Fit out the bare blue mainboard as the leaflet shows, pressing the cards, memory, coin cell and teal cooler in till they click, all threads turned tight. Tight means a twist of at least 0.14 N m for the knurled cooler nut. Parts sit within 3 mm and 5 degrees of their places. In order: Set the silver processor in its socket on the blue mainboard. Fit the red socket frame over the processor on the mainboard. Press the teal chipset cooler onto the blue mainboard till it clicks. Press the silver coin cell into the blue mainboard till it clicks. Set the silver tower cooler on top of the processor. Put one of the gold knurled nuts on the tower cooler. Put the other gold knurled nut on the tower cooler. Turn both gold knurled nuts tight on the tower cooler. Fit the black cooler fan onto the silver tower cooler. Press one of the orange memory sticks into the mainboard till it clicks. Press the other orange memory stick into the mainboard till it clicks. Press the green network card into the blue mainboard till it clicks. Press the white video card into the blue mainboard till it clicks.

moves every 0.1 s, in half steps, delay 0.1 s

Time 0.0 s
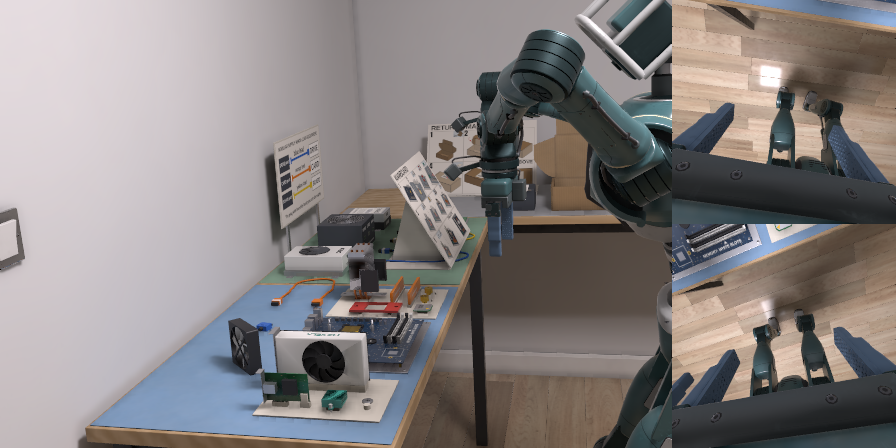C513 R580587678501600500537500593110e612544745 L568600617499600500536501593110e574516548

hold
R500494500 L500494500
R500482500e500482500 L500482500e500482500
R500468500e500468500 L500470500e498466500
R500466500e500464500 L500466500e498462502
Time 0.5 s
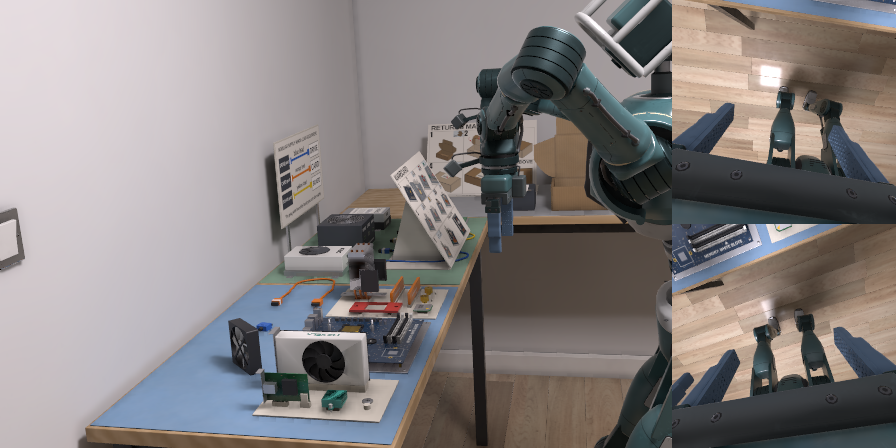C513 R580584678501600500537500593110e612543745 L568597617499600500536501593110e574515547

R500480500e500476500 L500478500e498476500
hold
hold
hold
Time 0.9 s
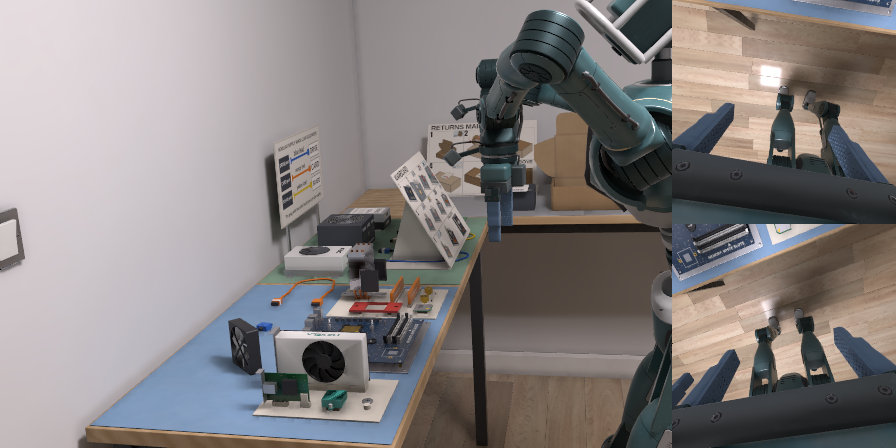C513 R580581678501600500537500593110e612538745 L568593617499600500536501593110e574510548

hold
R500498500
L498500498
L495498495500496502500
L490496490500490502500
L484494483499486504500e515498484
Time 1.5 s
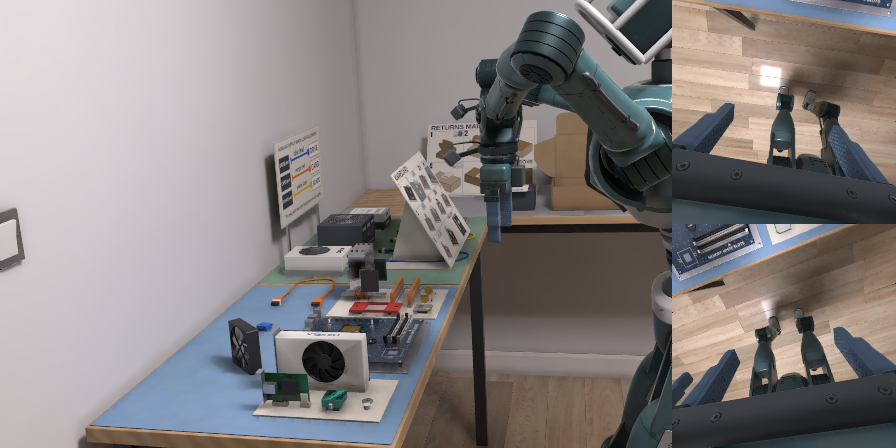C513 R580581678501600500537500593110e612538745 L567593616498600500534501594110e575510546

L476492477499482504500e520496481
L473490471501476506500e525498474
L469488464501472506500e527502467
L468486458502468508500e530506462
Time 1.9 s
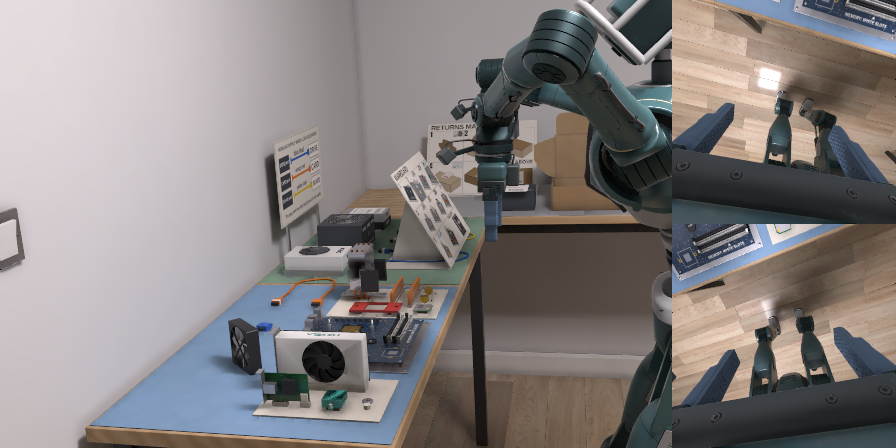C513 R580581678501600500537500593110e612538745 L562591611495600500520501598110e580510541

L465486455502464508500e534510460
L466488450504462507500e537514457
L467490446505460505500e541518454
L469490443507456505500e541524454
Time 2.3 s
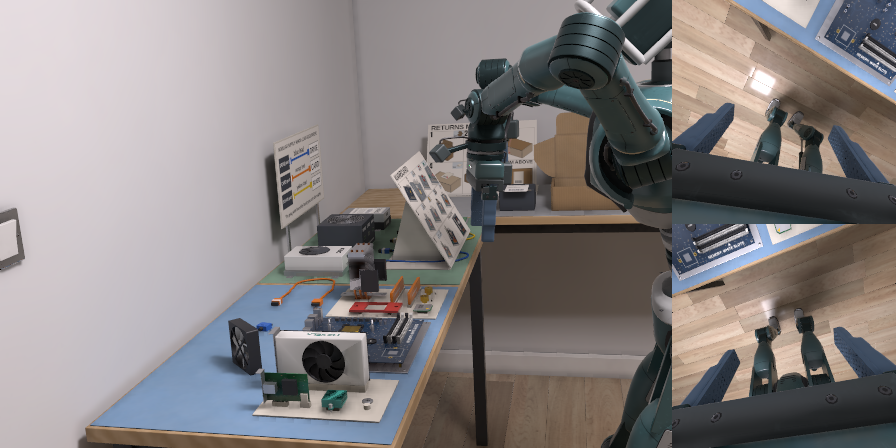C513 R580581678501600500537500593110e612538745 L555588601490600500494499600110e587513532

L475494442509454504500e539532456
L479498443509454502500e536538453
L482504449510456500500e533544456
L486510454512456497500e530550458
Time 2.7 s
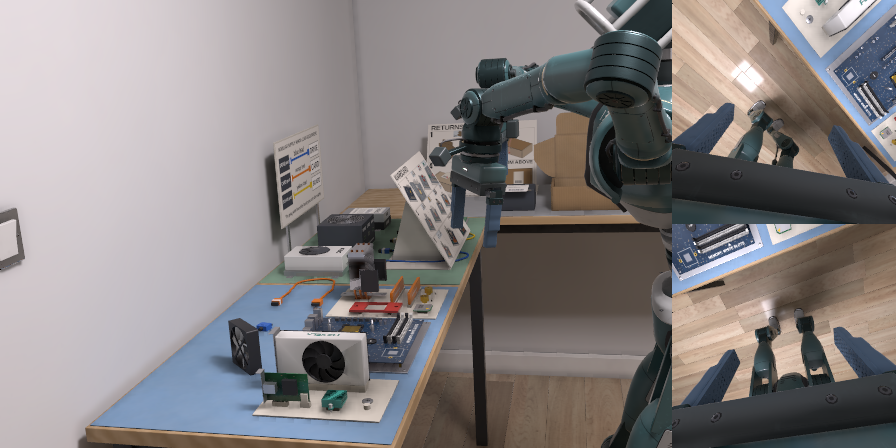C513 R580581678501600500537500593110e612538745 L551587590488599503465493593110e594519524

L489516459513456495500e525556464
L491522467513458493500e517558467
L495528477512462491500e510564471
L495530487512466491500e503566477
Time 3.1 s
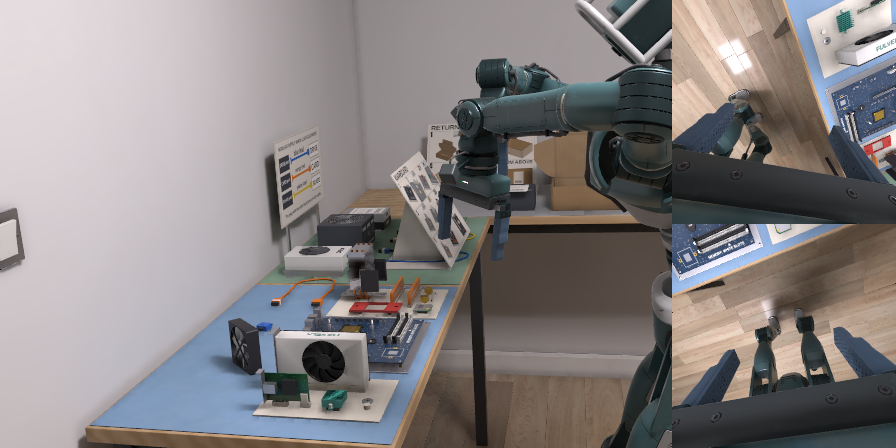C513 R580581678501600500537500593110e612538745 L548591581490599510435485574110e599534514

L497532497512470489500e493568485
L497534505509474488500e484566491
L497534513508476488500e477564497
L497532521508480488500e472558502
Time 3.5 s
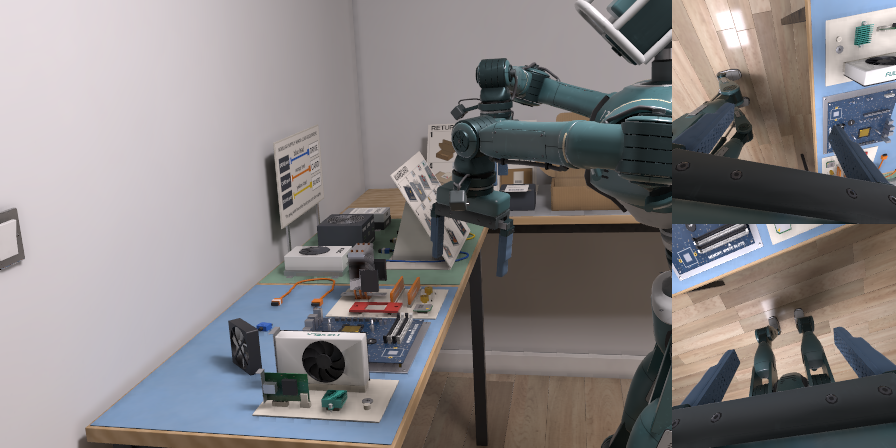C513 R580581678501600500537500593110e612538745 L548598580495598517419486557110e597548512

L498530527504484489500e465550508
L498526529500486490500
L497524531498488490500
Re502500500 L495520532496490493500e460528521
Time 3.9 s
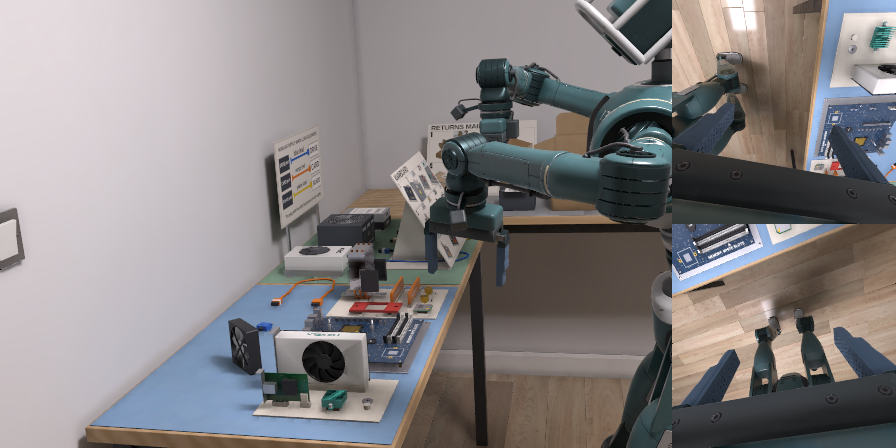C513 R580581678501600500537500593110e612538745 L547604585500598519413491548110e591556514

L494516530495492495500e460516521
L494512528491492498500e458510524
L494512528489494498500e457506526
L495508522489496498500e461498525
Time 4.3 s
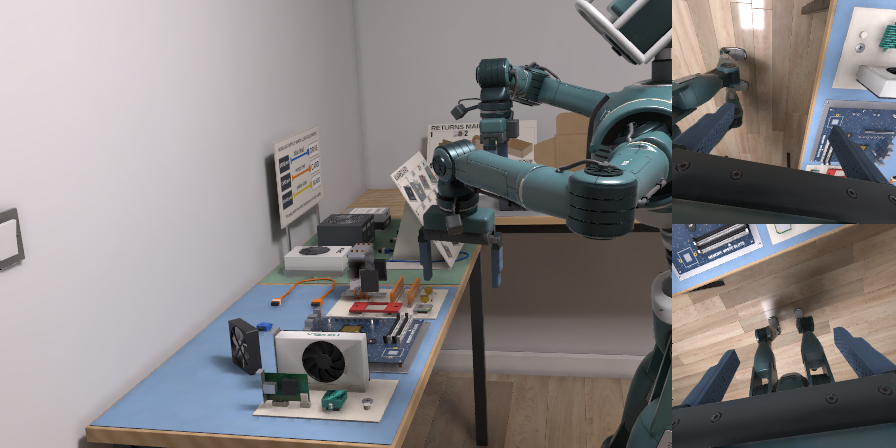C513 R580581678501600500537500593110e612537745 L546608592503599514409496542110e580561520

L494504518490496500500e466494524
L493504514490496502500e472494521
L492504512490496502500e475494518
L494502510490496502500e477492517
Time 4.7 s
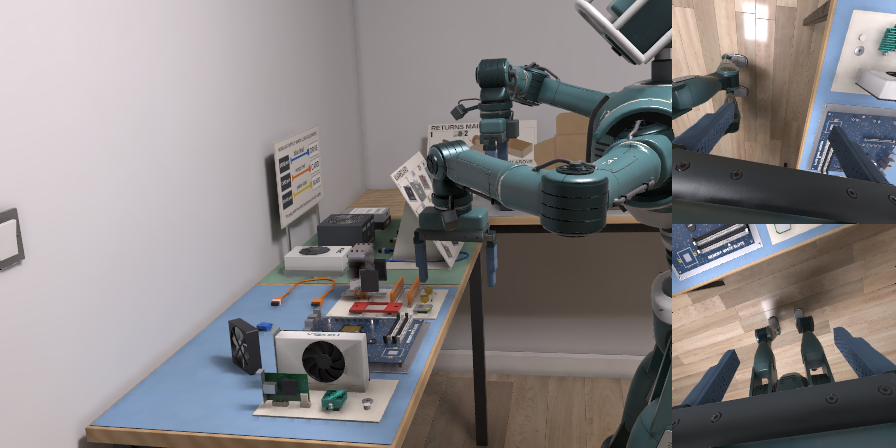C513 R580581678501600500537500593110e612538745 L544609596502600507408499539110e574559525

L494500508492498502500e481490515
L495498503494498501500e486490511
L497498503494498501500e490494508
Le493496504
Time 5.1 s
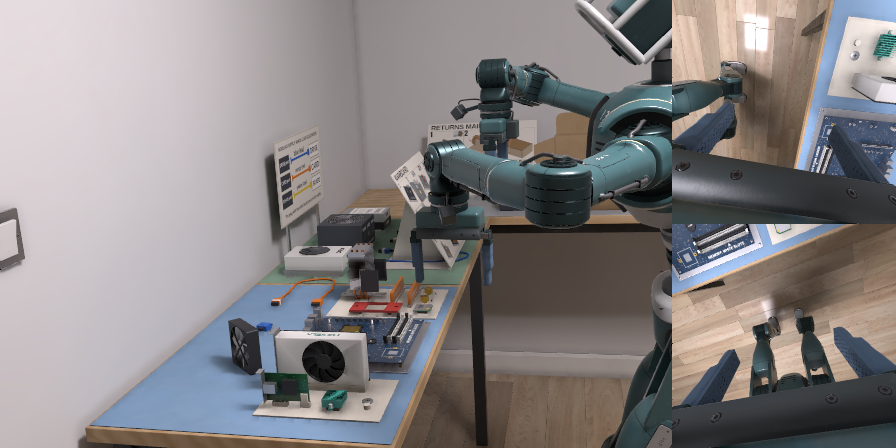C513 R580581678501600500537500593110e612538745 L543609597501600501407500537110e571558527

hold
hold
hold
B504501501
B513504504
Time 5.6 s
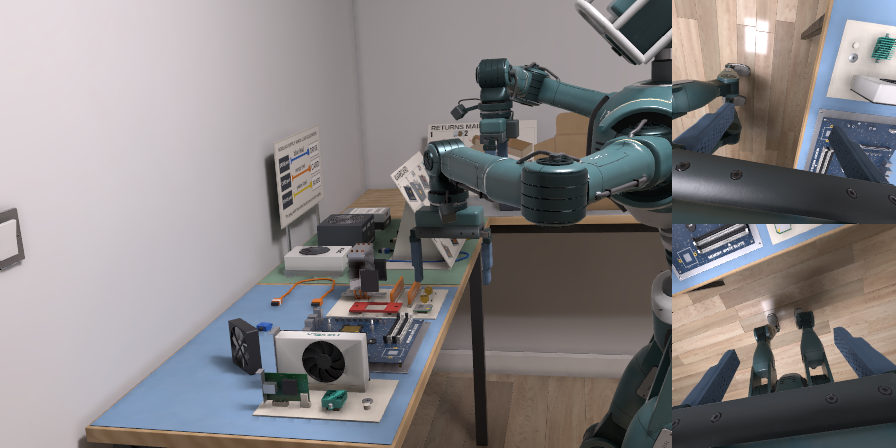C513 R580581678501600500537500593110e612538745 L543609597500600500407500537110e570557528

B526509508
L494504499500500500500 B539513511
L494504499 B549516514
B556518516
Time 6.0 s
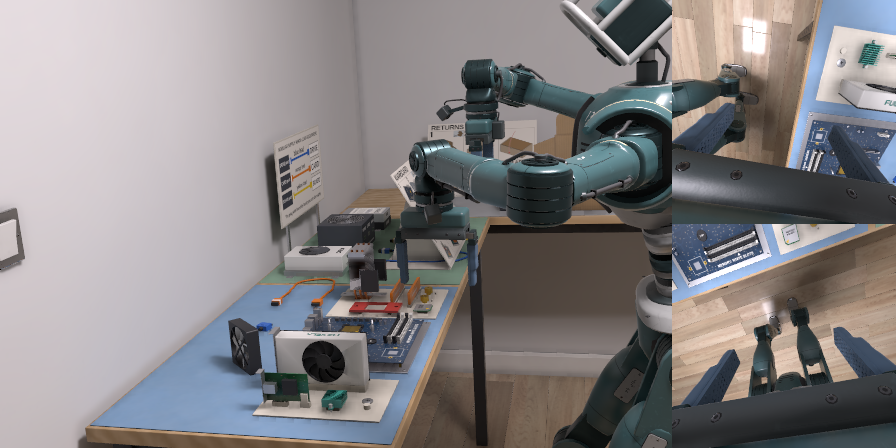C513 R570581677500600500535500594110e600538744 L534609596500600500406500535110e563557526

B560520517
B561520517
B558519517
B551517515
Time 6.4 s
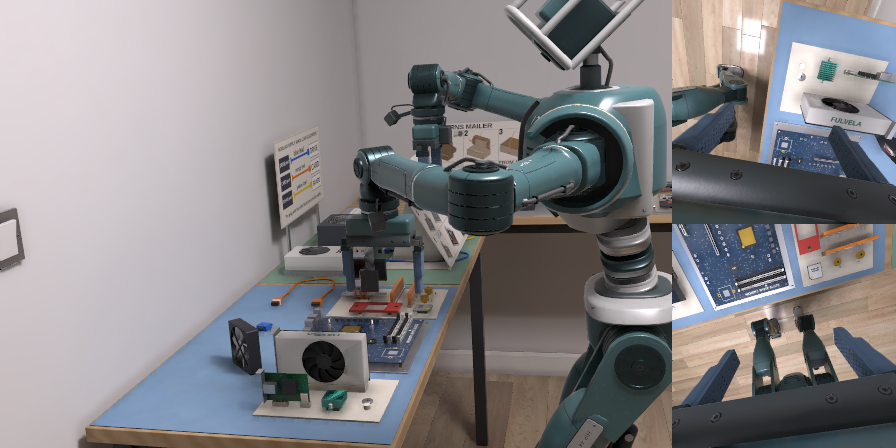C513 R537581674501600500530500596110e561538742 L506609590500600500405500530110e537557522

B543515513
B532511509
B520506506
hold
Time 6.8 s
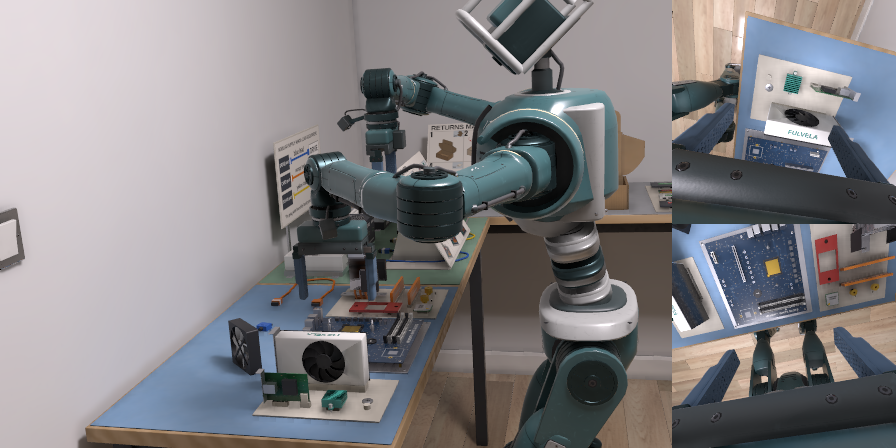C513 R518581670501600500526499596110e542538740 L490609586500600500404500527110e525557520

hold
hold
hold
hold
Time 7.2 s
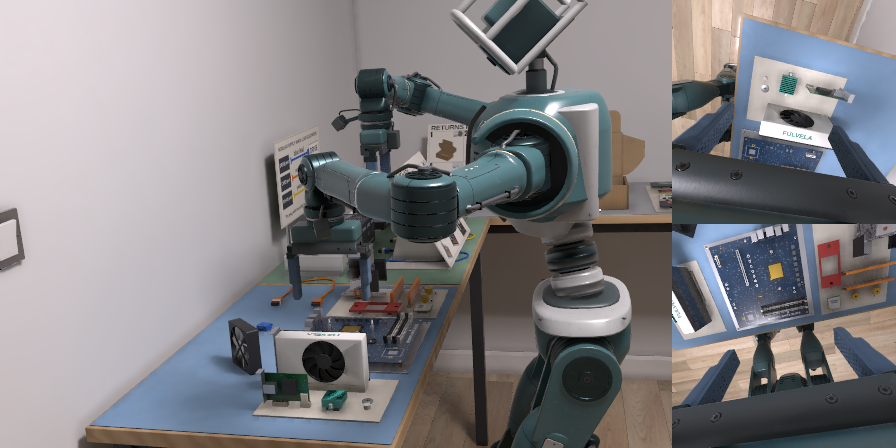C513 R518581670501600500526500597110e543538740 L490609586500600500404500526110e525557520

hold
hold
R507522511500500500495 L505516493500500500485
R515548523500500500487 L510534485500500500468
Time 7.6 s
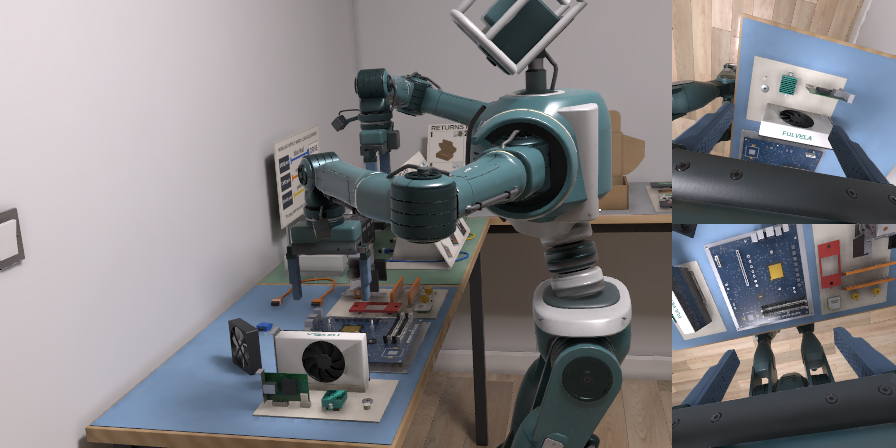C513 R518581670501600500526500597110e542538740 L490609586500600500404500526110e525557520

R522572536 L512544481
R527584543500500500490 L514546480500500500467
R529592545 L512550483
R529594545500502500491 L510556485500502500471
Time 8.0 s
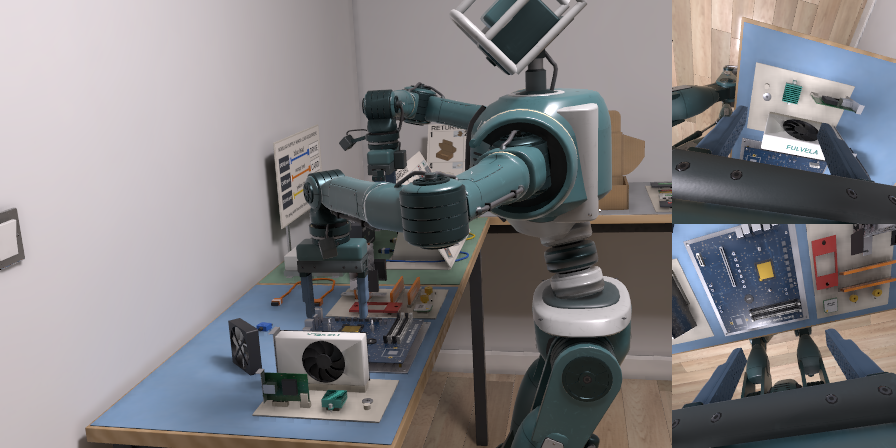C513 R523597678501600500526500597089e549548750 L492618582500600500404500526073e530560516

R529596547e545542539 L503568494
R529594547500500500492e546542537 L499582506500500500488
R529594547 L489590523
R529594547502500500492 L482590534
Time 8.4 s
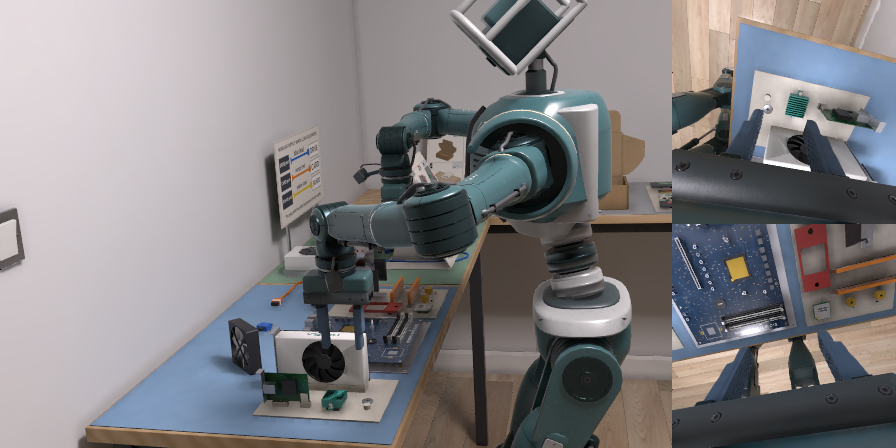C513 R529616688501600500527500596072e559558758 L493634582500600500404500527048e527564519

R529594547 L483576532
R529592547500500500492 L487554524
R529590545 L493526513
R527586543500502500496
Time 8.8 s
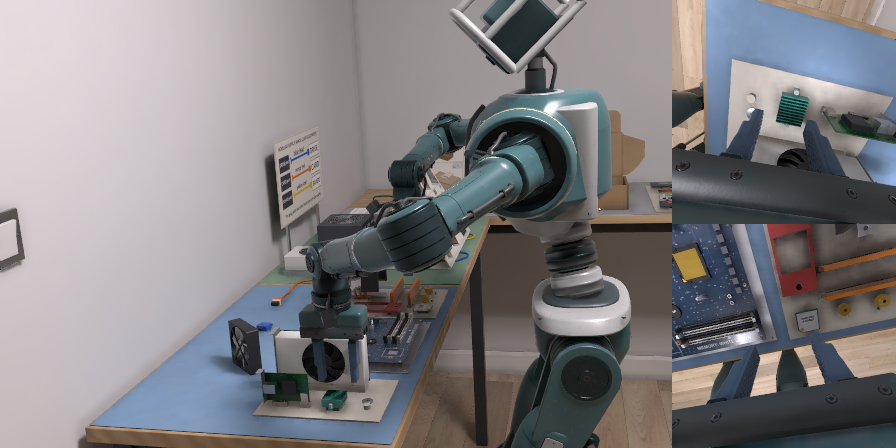C513 R535636698501600500527500596056e570567764 L489648588500600500404500527048e521569524

R522572536 L500500500
R517554528
R510528517 L500500500
R505510506
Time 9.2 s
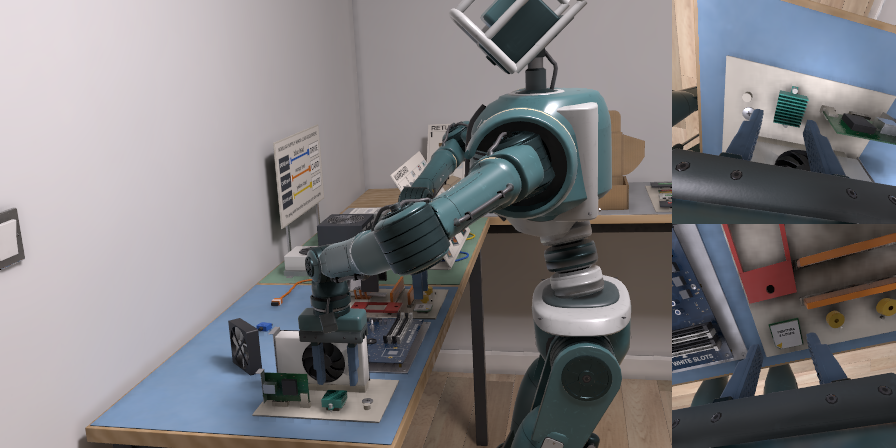C513 R540650705501600500527500596052e577571765 L489648588500600500404500527048e521569524

hold
hold
R500512496
R499526494500498500494
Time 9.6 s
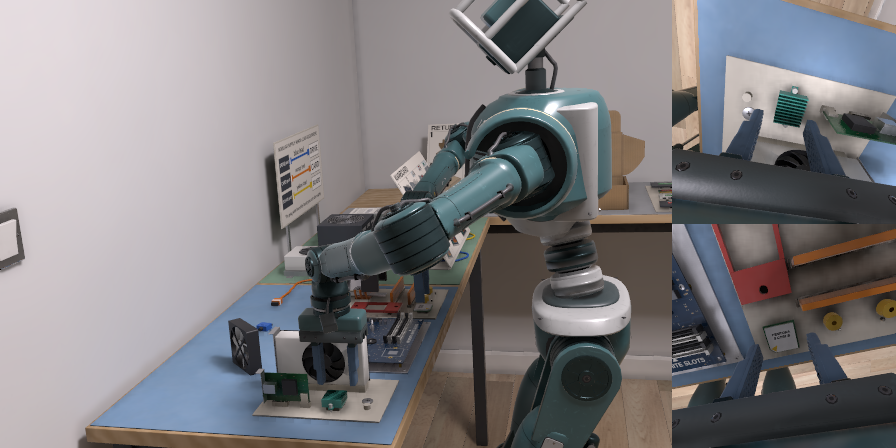C513 R540651705501600500527500596052e576571765 L489648588500600500404500527048e521569524

R500528496
R500520498e492504497
hold
R498502500
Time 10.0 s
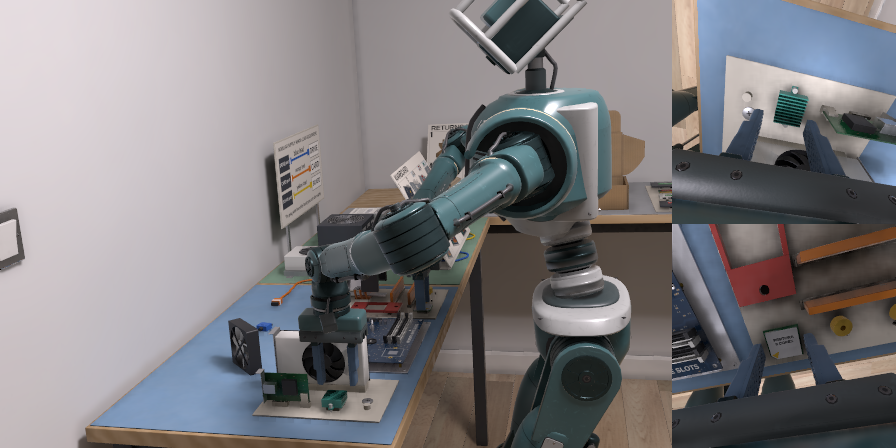C513 R540656704501600500526500596046e575573764 L489649588500600500404500527048e521569524

hold
R500500500500500500492
hold
hold
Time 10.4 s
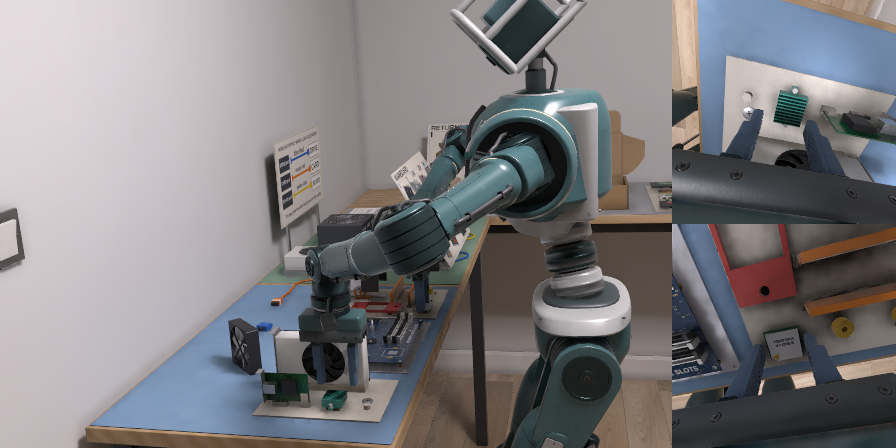C513 R540656704501600500526500596038e575573764 L489648588500600500404500527048e521569524

hold
R500502500
R500506500
hold
hold
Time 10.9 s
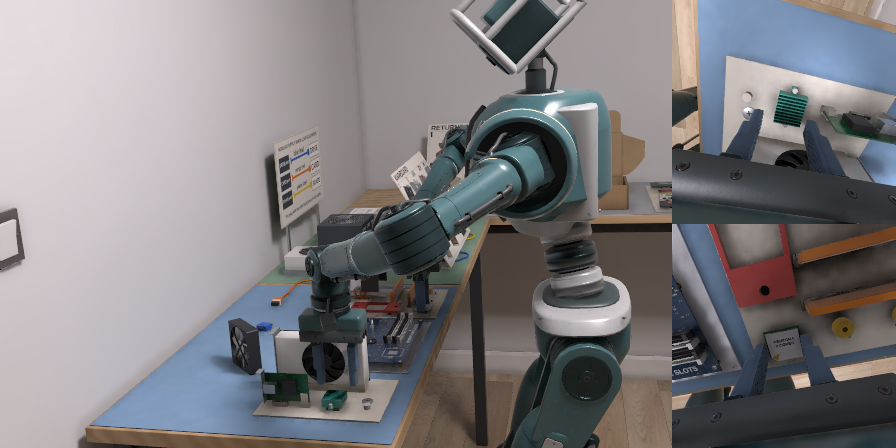C513 R540657704501600500526500596038e574573764 L489648588500600500404500527048e521569524

R500500500500500500491
hold
hold
hold
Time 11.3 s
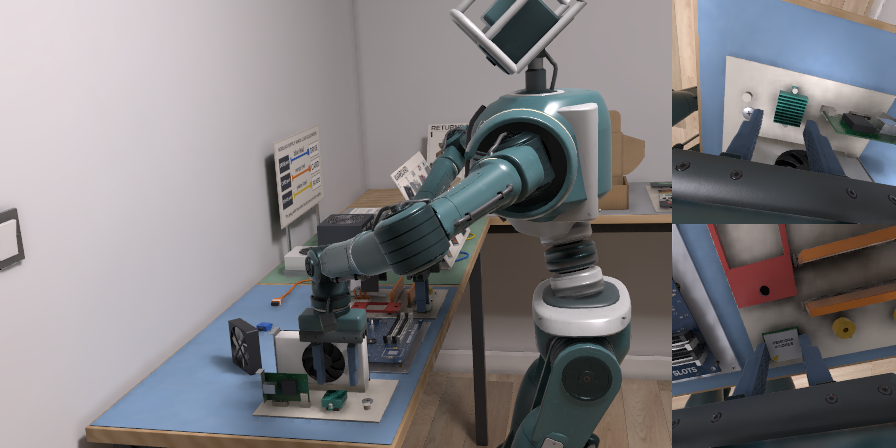C513 R540657704501600500526500596035e574573764 L489648588500600500404500527048e521569524

hold
R500500500500500500494
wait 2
R498478498
R491456495
R465452476
R439464457
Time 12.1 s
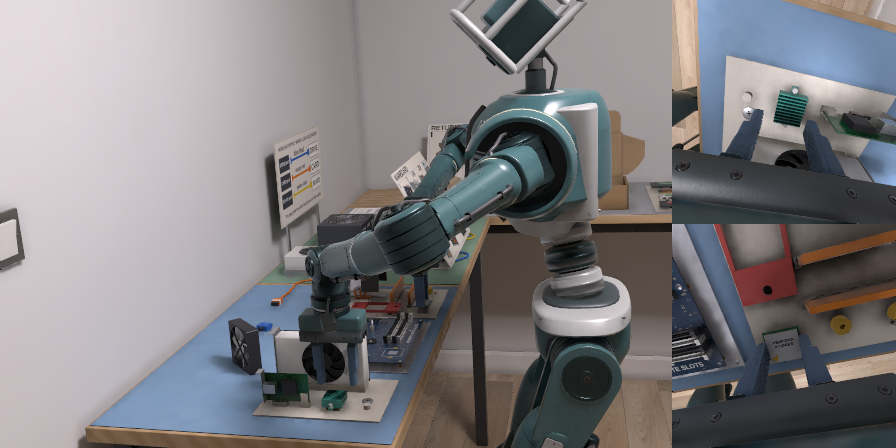C513 R539652704501600500527500596035e574572764 L489648588500600500404500527048e521569524

R419474445
R415480441
R417484441
R419484441
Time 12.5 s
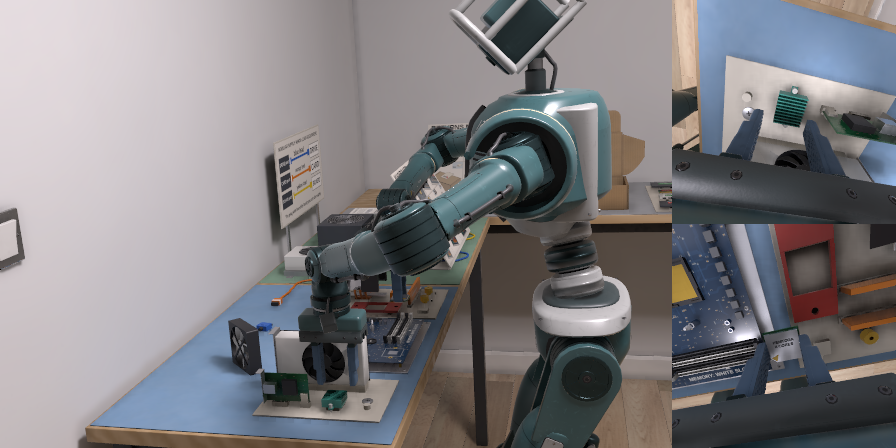C513 R524646693502600500526499596035e559572756 L489648588500600500404500527048e521569524

R417484441
R417488443
R424504448
R434522453
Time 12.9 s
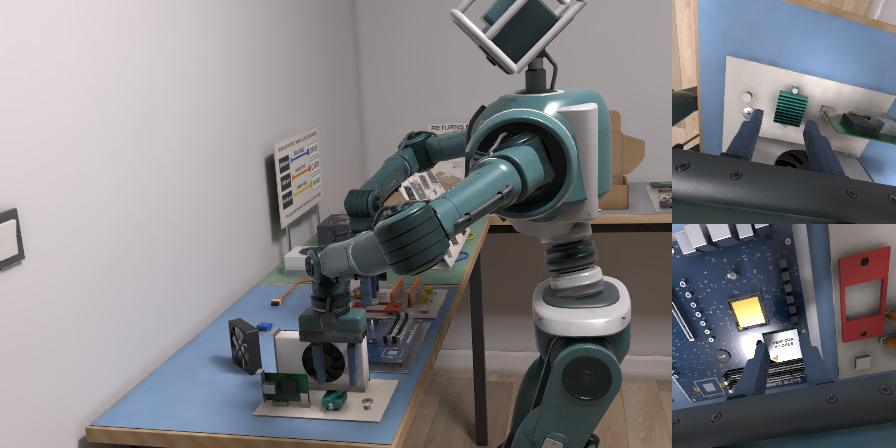C513 R505643679502600500526499596035e541573740 L489648588500600500404500527048e521569524

R461538472
R485544490
R498530500
R502512502
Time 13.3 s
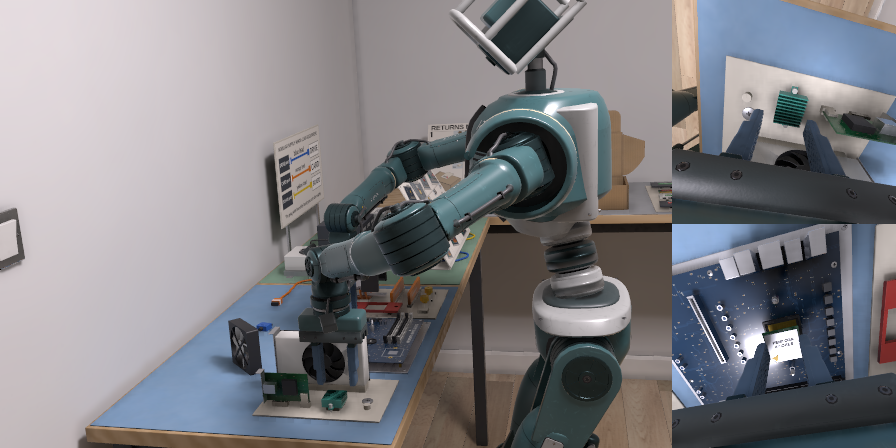C513 R498650674501600500526499596035e538576734 L489649588500600500404500527048e521569524

hold
hold
hold
R500504500
R500510500498502500500
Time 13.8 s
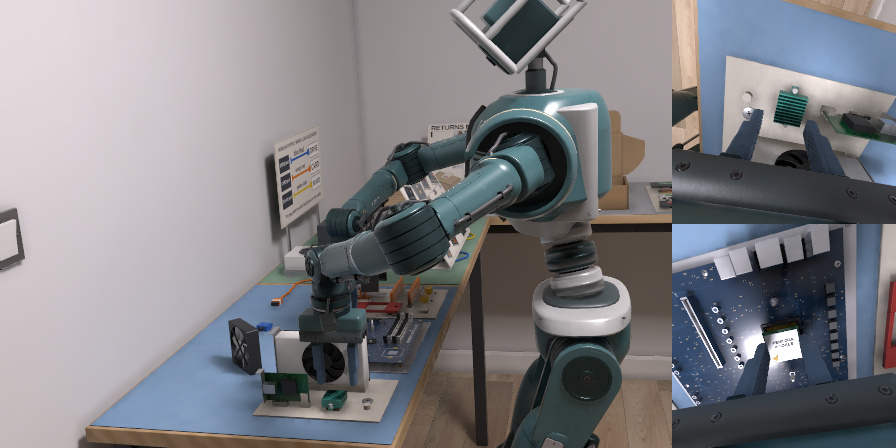C513 R498652675501600500526499596035e538577734 L489648588500600500404500527048e521569524

R500512502
R498512502
R500512502
R500510500
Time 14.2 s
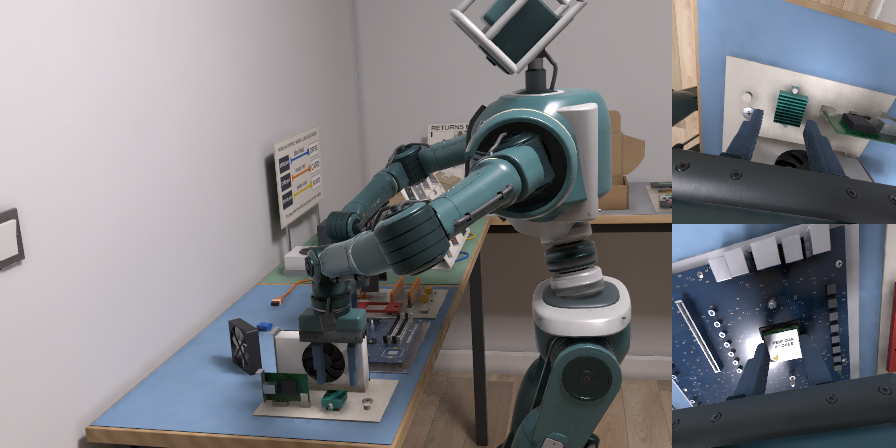C513 R498654675501600499527500596035e539578734 L489648588500600500404500527048e521569524

R500508500
R500508500
R500500500
hold
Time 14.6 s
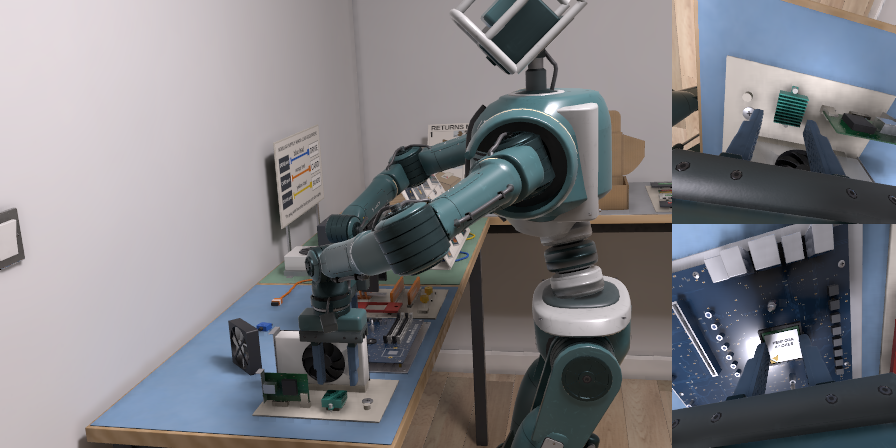C513 R498655675501600500527500596035e539579734 L489648588500600500404500527048e521569524

hold
hold
hold
hold
R500500500500500500510
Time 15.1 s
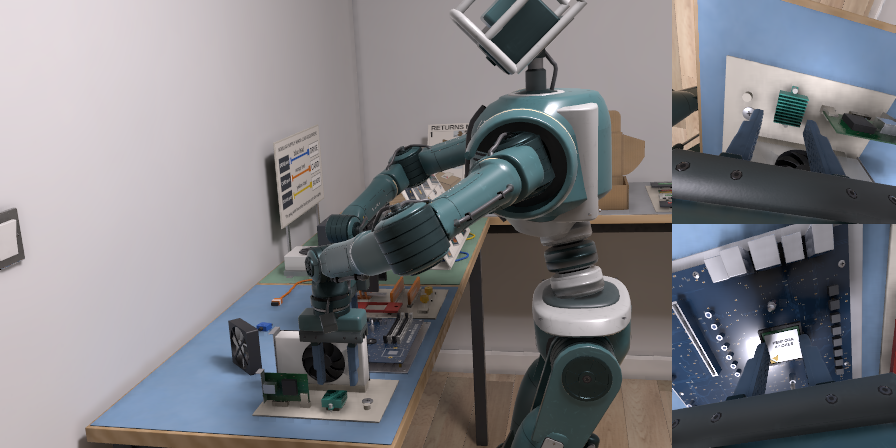C513 R498655675501600499527500596035e539579734 L489648588500600500404500527048e521569524

R502500500500500500506
hold
R500482502
R500460504
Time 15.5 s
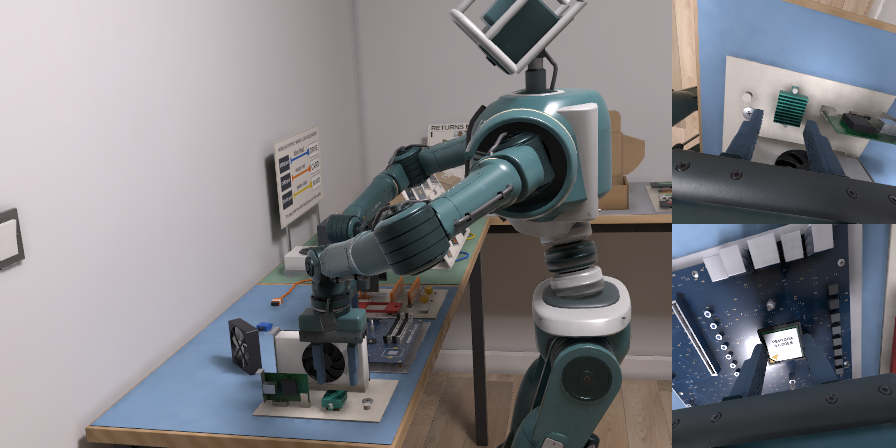C513 R498654675501600499527500596041e539578735 L489648588500600500404500527048e521569524

R511458529501500506500
R529478563503500512509
R540494590504500514500
R543504594506500513513
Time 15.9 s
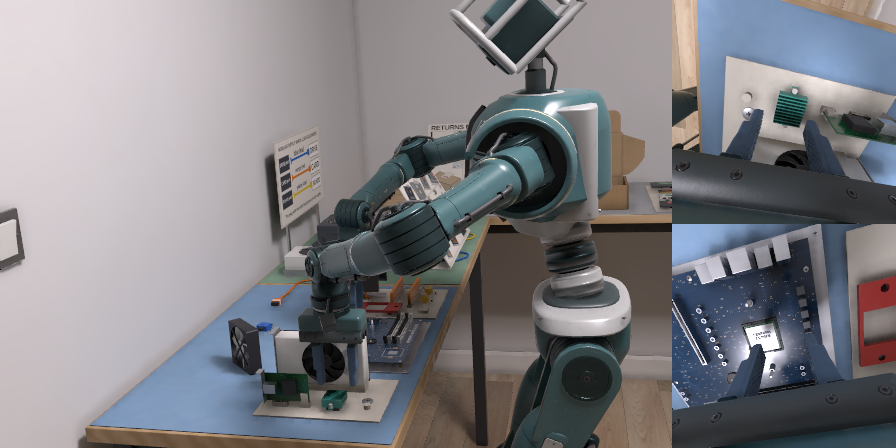C513 R503648686494600501527501596050e547574746 L489648588500600500404500527048e521569524

R541508594506500515500
R540510590506500515513
R535508579503500512500
R527506561503500508500
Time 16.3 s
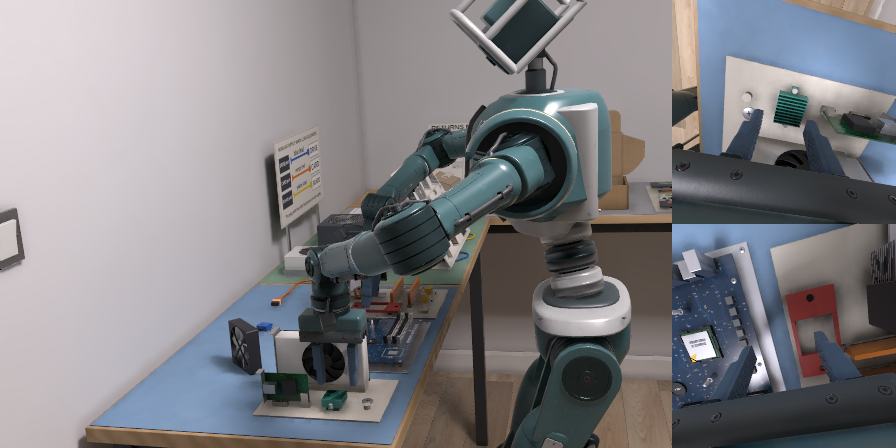C513 R511650705484599504527501596071e563572759 L489648588500600500404500527048e521569524

R516504536503500506500
hold
hold
hold
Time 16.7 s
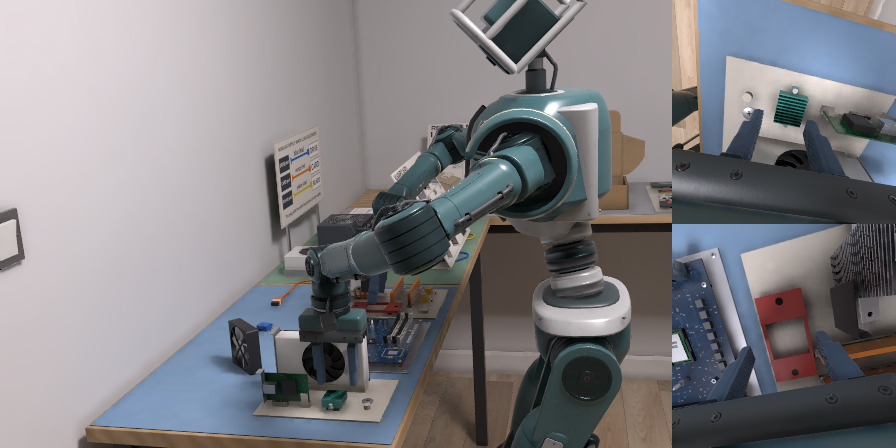C513 R513650709481598505527500596071e568571762 L489648588500600500404500527048e521569524

R500504502497500488500
R500508504493500477500
R498508504493500471500
R498508502493500475500
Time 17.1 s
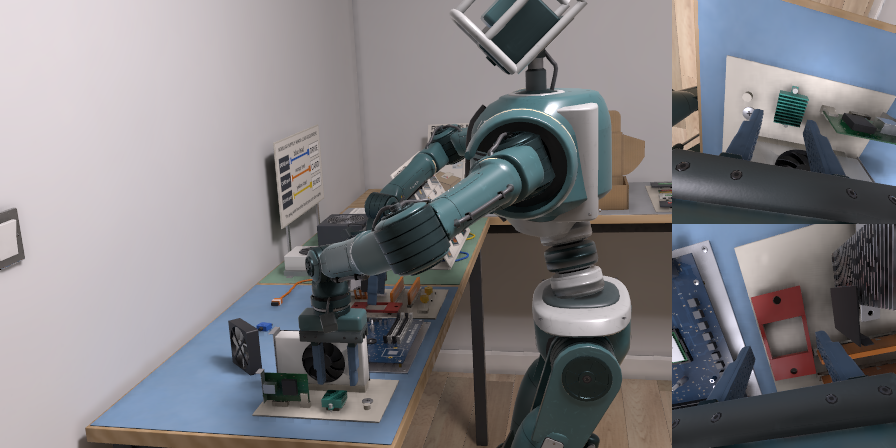C513 R513652710494600502527500596071e565571760 L489648588500600500404500527048e521569524

R500516500496500484500
R500526500
R500528500
R500520500
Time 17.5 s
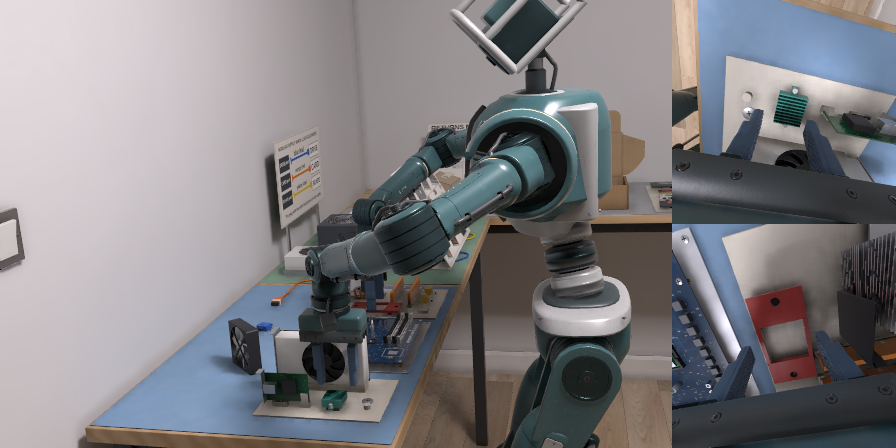C513 R513656710501600500527500596071e563573759 L489648588500600500404500527048e521569524

R500510500
hold
hold
R500500500500500500480
hold
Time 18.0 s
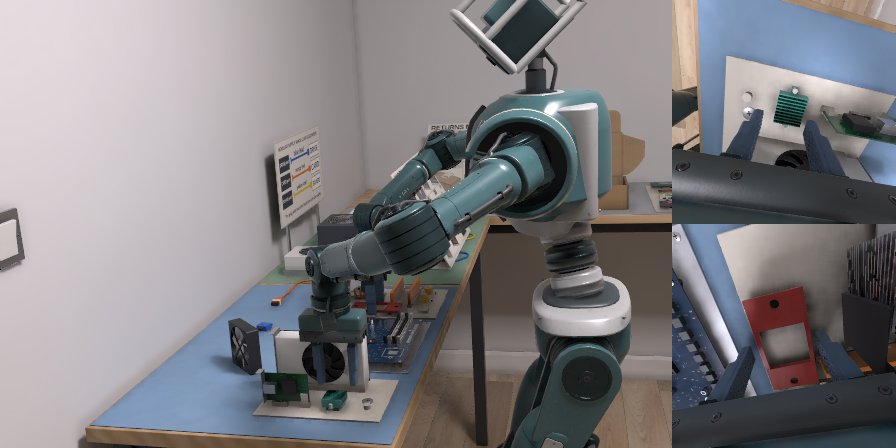C513 R513657710501600500527500596071e562574758 L489648588500600500404500527048e521569524

hold
hold
hold
hold
R500488500
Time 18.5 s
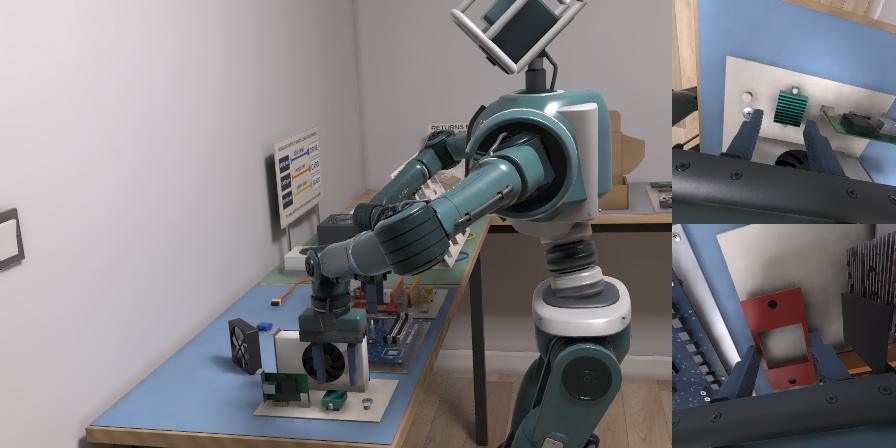C513 R513657710501600500527500596057e562574758 L489648588500600500404500527048e521569524

R500478498
R492476481
R481478458
R470476433
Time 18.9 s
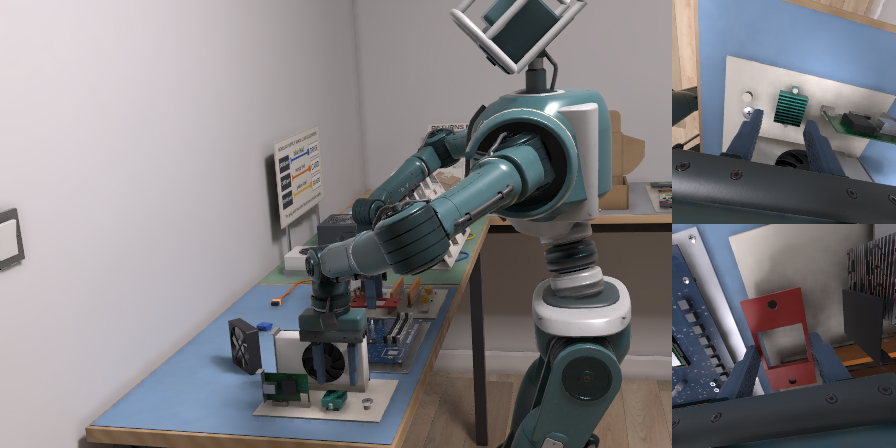C513 R511653706501600500527500596057e560573757 L489648588500600500404500527048e521569524

R465474419e437496455
R462470412e434496447
R460470412e437494445
R460474410498500500500
